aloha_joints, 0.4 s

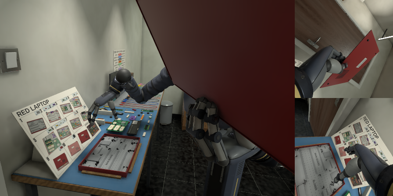R joints 12 49 -4 136 41 -96 36, 440 -291 173, 0 0 -100, 100 -1 0, 96, tips 15 -12 123, 21 106 124, 4 106 125, -13 107 122, -28 104 102. L joints 47 90 -67 139 -55 -55 -61, 483 318 442, 49 -14 86, -87 3 50, 0, tips 15 -42 123, 20 -54 125, 3 -51 125, -11 -48 118, -28 -53 108. Torso joints 708. Base. Camera 689 470 522, -51 -81 -29, -85 52 4
[0.828, 1.566, -1.167, 2.428, -0.953, -0.960, -1.068, 0.00, 0.015, -0.042, 0.123, 0.020, -0.054, 0.125, 0.003, -0.051, 0.125, -0.011, -0.048, 0.118, -0.028, -0.053, 0.108, 0.218, 0.861, -0.075, 2.367, 0.718, -1.672, 0.621, 1.00, 0.015, -0.012, 0.123, 0.021, 0.106, 0.124, 0.004, 0.106, 0.125, -0.013, 0.107, 0.122, -0.028, 0.104, 0.102, 0.708, 0.000, 0.000, 0.000]

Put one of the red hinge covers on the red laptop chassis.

[0.827, 1.567, -1.167, 2.428, -0.955, -0.961, -1.066, 0.00, 0.012, -0.081, 0.098, 0.019, -0.030, 0.113, 0.005, -0.039, 0.118, -0.011, -0.044, 0.116, -0.027, -0.053, 0.108, 0.219, 0.861, -0.076, 2.369, 0.717, -1.673, 0.622, 1.00, 0.015, -0.012, 0.123, 0.021, 0.106, 0.124, 0.004, 0.106, 0.125, -0.013, 0.107, 0.122, -0.028, 0.104, 0.102, 0.708, 0.000, 0.000, -0.219]
